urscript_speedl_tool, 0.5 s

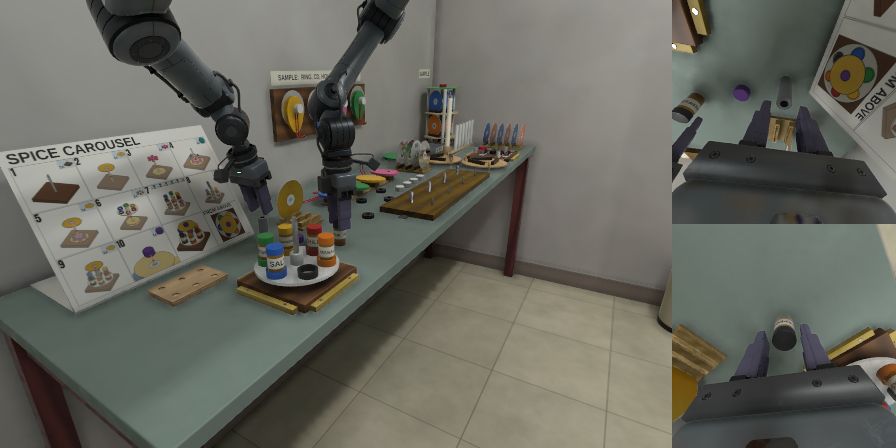R -2 324 898, 0 100 0, 42 0 -91, 44. L -197 294 935, 15 96 22, -82 0 58, 36. Base. Camera 1164, -1 35 94, 100 3 0

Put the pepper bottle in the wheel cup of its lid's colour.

speedl(in_tool([0.000, 0.000, 0.016, 0.00, 0.00, 0.00]), a=5) # right
rq_move(243) # right
speedl(in_tool([0.000, 0.000, 0.000, 0.00, 0.00, 0.00]), a=5) # left
rq_move(157) # left
set_base([0.000, 0.000, 0.000])
